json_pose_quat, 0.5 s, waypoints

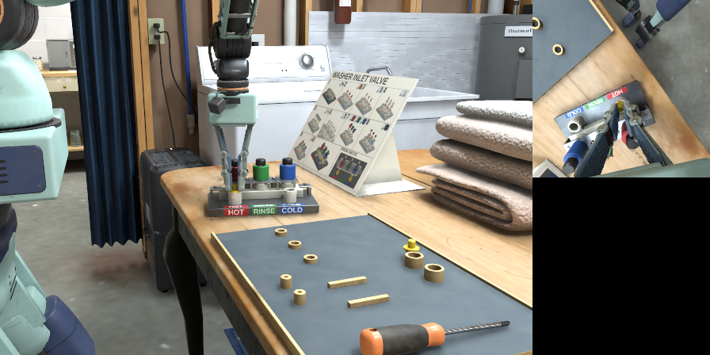R 411 275 829, 0 1 -100, -94 35 0, 12. Camera 160 -765 1112, 28 93 -25, 96 -29 0
{"arm": {"position": [0.411, 0.275, 0.829], "rotation": [0.004, -0.568, 0.823, 0.002], "gripper": 0.012}}

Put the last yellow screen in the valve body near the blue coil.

{"arm": {"position": [0.422, 0.256, 0.864], "gripper": 0.020}}
